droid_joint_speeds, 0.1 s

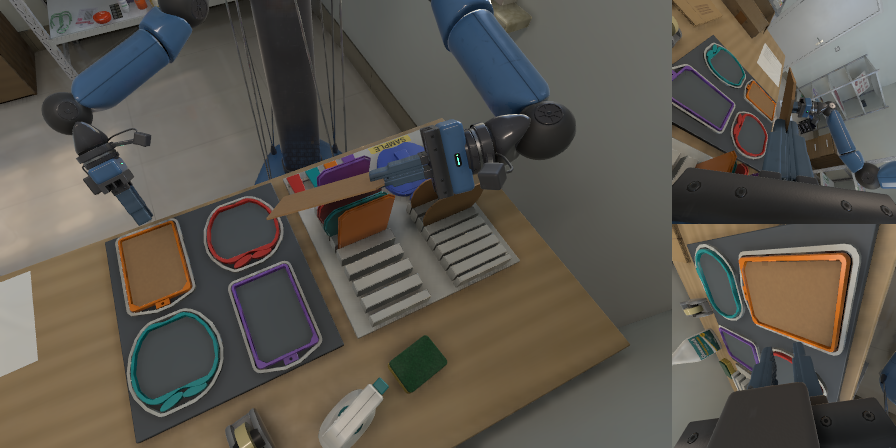R joints 51 -4 90 41 -75 15, 425 -420 104, 63 23 -74, -72 -20 -67, 22. L joints 0 39 49 73 -98 134, 621 4 322, -15 -95 -29, -70 -11 71, 1. Torso joints 828. Base. Camera 901 -142 741, -47 14 -87, 29 96 0

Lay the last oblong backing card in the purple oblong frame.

[-0.11, 0.12, -0.11, 0.99, -0.50, -0.66, 0.82, -0.30, 0.04, -0.44, 0.38, -0.20, 0.68, 1.00, 0.001, 0.000, 0.000, 0.00]
